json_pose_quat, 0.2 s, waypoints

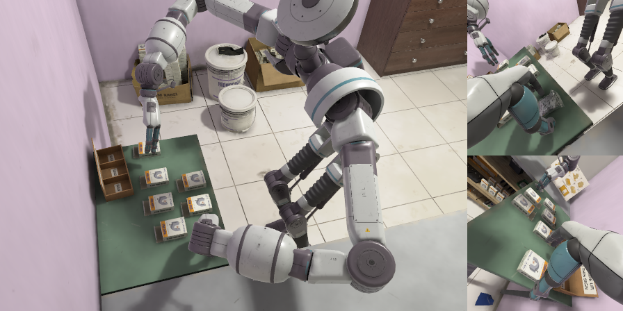R 664 -188 882, 23 -3 -97, 12 99 0, 119, tips 21 -14 152, 30 130 153, 6 130 155. L 552 306 818, 1 0 -100, 22 97 0, 42, tips 22 -14 151, 22 -99 147, 9 -54 93. Base. Camera 727 979 2036, -23 -63 -74, -95 31 3
{"right": {"position": [0.664, -0.188, 0.882], "rotation": [0.117, 0.057, 0.992, -0.008], "gripper": 0.119, "thumb": [0.021, -0.014, 0.152], "index": [0.030, 0.130, 0.153], "middle": [0.006, 0.130, 0.155]}, "left": {"position": [0.552, 0.306, 0.818], "rotation": [0.005, 0.112, 0.994, 0.001], "gripper": 0.042, "thumb": [0.022, -0.014, 0.151], "index": [0.022, -0.099, 0.147], "middle": [0.009, -0.054, 0.093]}, "base": [0.000, 0.000, 0.000]}

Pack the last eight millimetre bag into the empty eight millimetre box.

{"right": {"thumb": [0.021, -0.013, 0.152], "index": [0.030, 0.130, 0.154]}, "left": {"position": [0.552, 0.306, 0.814], "gripper": 0.035, "thumb": [0.023, -0.019, 0.141], "index": [0.023, -0.095, 0.139]}}
